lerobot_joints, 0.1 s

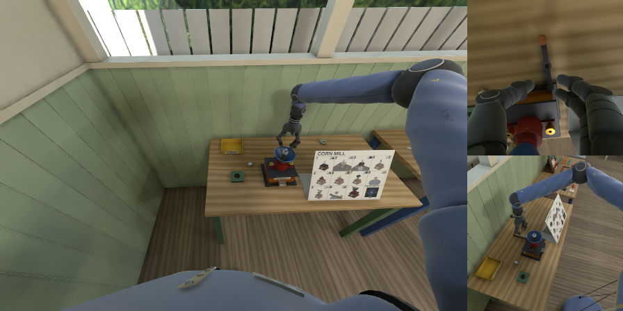R joints 96 25 -125 69 -63 19 -131, 924 -263 892, -6 1 -100, -6 -100 0, 40, tips 0 -32 177, 15 31 178, -15 31 178. Torso joints 800. Base. Camera 138 3 1614, 67 8 -74, 11 -99 0
{"j1.pos": 96.1, "j2.pos": 25.0, "j3.pos": -125.3, "j4.pos": 68.7, "j5.pos": -63.1, "j6.pos": 19.0, "j7.pos": -130.9, "grip.pos": 26, "thumb_x.pos": 0.0, "thumb_y.pos": -32.2, "thumb_z.pos": 176.6, "index_x.pos": 15.2, "index_y.pos": 30.5, "index_z.pos": 177.9, "middle_x.pos": -15.2, "middle_y.pos": 30.8, "middle_z.pos": 178.2, "t1.pos": 799.9, "forward.pos": 0.0, "left.pos": 0.0, "turn_left.pos": 0.0}

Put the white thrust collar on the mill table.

{"j1.pos": 98.7, "j2.pos": 28.8, "j3.pos": -120.2, "j4.pos": 75.0, "j5.pos": -67.8, "j6.pos": 16.9, "j7.pos": -113.8, "grip.pos": 27, "thumb_x.pos": 0.0, "thumb_y.pos": -32.7, "thumb_z.pos": 176.6, "index_x.pos": 15.2, "index_y.pos": 30.7, "index_z.pos": 177.8, "middle_x.pos": -15.2, "middle_y.pos": 31.1, "middle_z.pos": 178.1, "t1.pos": 799.9, "forward.pos": 0.0, "left.pos": 0.0, "turn_left.pos": 0.0}
